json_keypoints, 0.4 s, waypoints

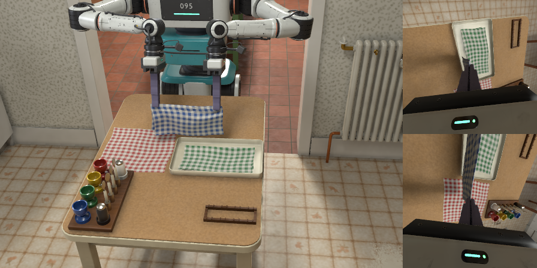R 513 -57 168, 33 1 -94, 94 0 33, 2. L 509 157 164, 31 1 -95, 95 0 31, 2. Base. Camera 1868 350 1017, -80 -15 -58, -15 99 -5
{"right": {"points": [473.4, -57.5, 280.9, 502.5, -56.8, 164.0, 523.2, -56.9, 171.2]}, "left": {"points": [471.9, 155.6, 278.4, 519.9, 157.2, 167.9, 499.0, 157.1, 161.0]}, "base": [0.0, 0.0, 0.000]}

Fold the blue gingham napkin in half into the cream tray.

{"right": {"points": [515.2, -24.0, 280.6, 544.7, -22.9, 163.7, 566.4, -22.9, 171.5]}, "left": {"points": [512.6, 189.9, 276.8, 560.5, 191.6, 166.3, 541.6, 191.5, 159.9]}, "base": [-0.2, 0.0, 0.000]}
